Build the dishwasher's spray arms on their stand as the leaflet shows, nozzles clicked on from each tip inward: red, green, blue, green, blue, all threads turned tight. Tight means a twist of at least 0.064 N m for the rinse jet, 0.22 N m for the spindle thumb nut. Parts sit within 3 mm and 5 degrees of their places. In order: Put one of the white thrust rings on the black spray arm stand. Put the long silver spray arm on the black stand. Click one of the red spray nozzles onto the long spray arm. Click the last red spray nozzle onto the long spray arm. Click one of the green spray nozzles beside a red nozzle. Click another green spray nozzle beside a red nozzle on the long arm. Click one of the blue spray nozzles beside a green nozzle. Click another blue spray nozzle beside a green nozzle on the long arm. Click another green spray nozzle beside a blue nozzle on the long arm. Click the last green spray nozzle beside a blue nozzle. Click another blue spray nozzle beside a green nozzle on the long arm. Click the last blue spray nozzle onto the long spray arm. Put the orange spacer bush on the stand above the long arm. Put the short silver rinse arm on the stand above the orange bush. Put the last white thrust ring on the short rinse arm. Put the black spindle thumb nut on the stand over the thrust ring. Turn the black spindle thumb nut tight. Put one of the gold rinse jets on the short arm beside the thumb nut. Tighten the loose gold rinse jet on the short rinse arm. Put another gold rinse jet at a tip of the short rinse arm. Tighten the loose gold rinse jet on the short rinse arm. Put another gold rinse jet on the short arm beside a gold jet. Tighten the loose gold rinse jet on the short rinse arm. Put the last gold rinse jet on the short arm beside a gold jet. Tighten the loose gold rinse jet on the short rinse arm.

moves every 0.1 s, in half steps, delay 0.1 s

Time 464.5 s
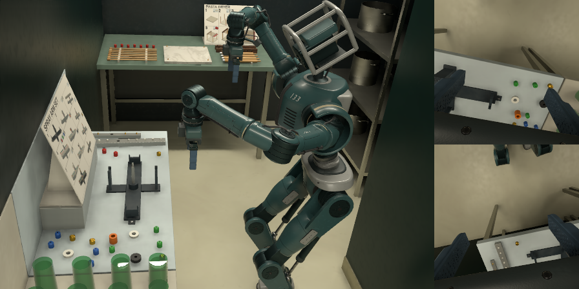C530 R524664676500600500511500401110e547624746 L491693566499600500512500401110e555658532

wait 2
L499502504502500500500
L498502512506498503500
L494504519511498504500
L493506525515496505500e505498497
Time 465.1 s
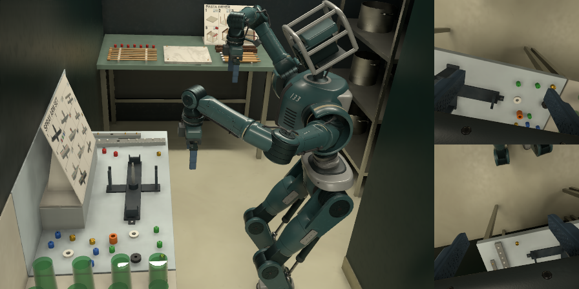C530 R524664676500600499511500401110e547624746 L490694569497600504512505401110e555658532

L494506533519494506500e507496495
L494504542523494506500e507502493
L491502547527492507500e507504493
L491500555531490506500e512500492
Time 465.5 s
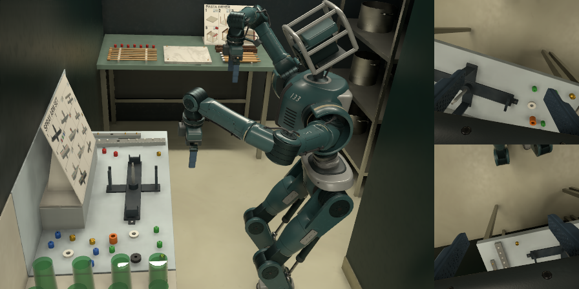C530 R524664676500600500511500401110e547624746 L488695577492597521517522404110e557658531

L492494564538486505500e512506490
L493486570544482504500e510510490
L496478577551478500500e514506488
L497464581560474495500e514506488
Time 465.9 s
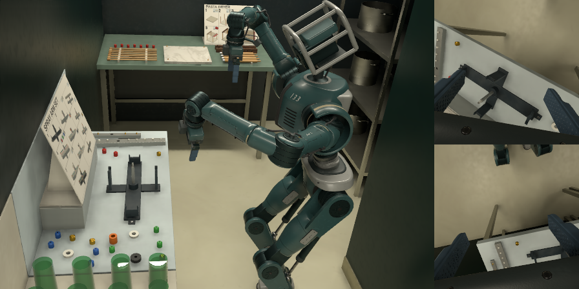C530 R524664676500600500511500401110e547624746 L487692593485586549528552419110e559659529

L497448581565468488500e517508487
L496434573569466481500e517508487
L494424562572464473500e517510487
L489416549576460466500e517512487
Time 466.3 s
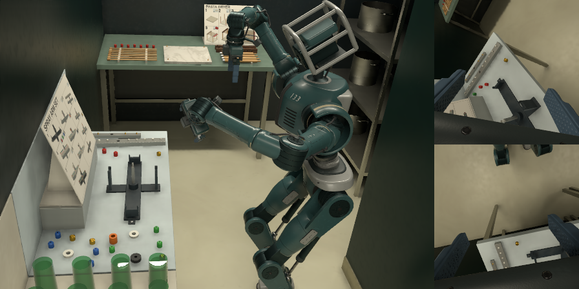C530 R524664676500600500512500401110e547624746 L486678609478554581552577463110e562661526

L481412533577458460500e519510487
L475412516578458454500e519510487
L464418495579456448500e519512487
L456430475580456444500e519514487
